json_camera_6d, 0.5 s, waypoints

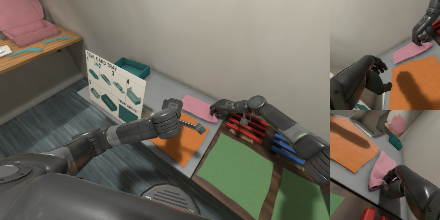R 287 29 763, -15 49 86, -81 -56 18, 1, tips 17 45 120, 20 62 125, 4 62 125, -13 58 122, -27 60 110. L 44 24 596, -1 39 92, -27 89 -38, 40, tips 15 -19 124, 21 -74 125, 4 -74 125, -13 -75 122, -28 -77 109. Base. Head 14 52. Camera 1442, 0 -61 -79
{"right": {"position": [0.287, 0.029, 0.763], "rotation": [-0.570, 0.665, -0.483, -0.808, -0.561, 0.182], "gripper": 0.001, "thumb": [0.017, 0.045, 0.120], "index": [0.020, 0.062, 0.125], "middle": [0.004, 0.062, 0.125], "ring": [-0.013, 0.058, 0.122], "little": [-0.027, 0.060, 0.110]}, "left": {"position": [0.044, 0.024, 0.596], "rotation": [0.963, 0.252, -0.091, -0.268, 0.886, -0.378], "gripper": 0.040, "thumb": [0.015, -0.019, 0.124], "index": [0.021, -0.074, 0.125], "middle": [0.004, -0.074, 0.125], "ring": [-0.013, -0.075, 0.122], "little": [-0.028, -0.077, 0.109]}, "base": [0.000, 0.000, 0.000], "head": [0.245, 0.909]}

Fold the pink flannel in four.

{"right": {"position": [0.282, 0.028, 0.765], "rotation": [-0.570, 0.665, -0.483, -0.808, -0.560, 0.183], "gripper": 0.000, "thumb": [0.019, 0.065, 0.110], "index": [0.020, 0.042, 0.117], "middle": [0.004, 0.052, 0.121], "ring": [-0.013, 0.055, 0.122], "little": [-0.027, 0.057, 0.110]}, "left": {"position": [0.044, 0.024, 0.596], "rotation": [0.963, 0.252, -0.091, -0.268, 0.886, -0.378], "gripper": 0.040, "thumb": [0.015, -0.019, 0.124], "index": [0.021, -0.074, 0.125], "middle": [0.004, -0.074, 0.125], "ring": [-0.013, -0.075, 0.122], "little": [-0.028, -0.077, 0.109]}, "base": [0.000, 0.000, 0.000], "head": [0.246, 0.909]}
